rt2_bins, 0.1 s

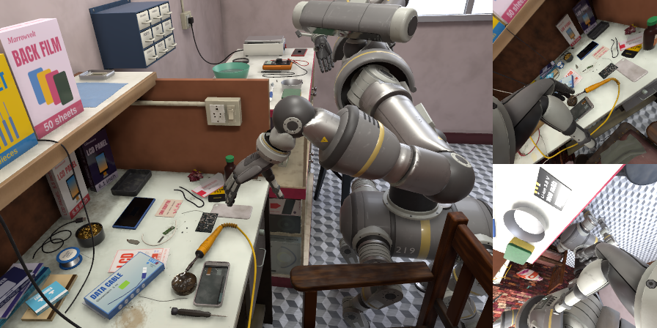R 373 -312 1010, -4 100 -3, -30 -4 -95, 81, tips 13 -10 103, 18 89 104, 3 90 105, -11 90 102, -24 88 86. L 489 530 950, -11 -4 -99, -99 -1 11, 81, tips 13 10 103, 18 -89 104, 3 -89 105, -11 -90 102, -24 -88 86. Camera 370 1133 1386, 19 -84 -50, -98 -19 -6

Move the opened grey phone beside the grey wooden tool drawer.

0 119 123 122 129 141 119 0 128 128 128 128 128 128 128 128 128 128 128 128 128 128 128 132 132 124 129 128 129 0 128 128 128 128 128 128 128 128 128 128 128 128 128 128 128
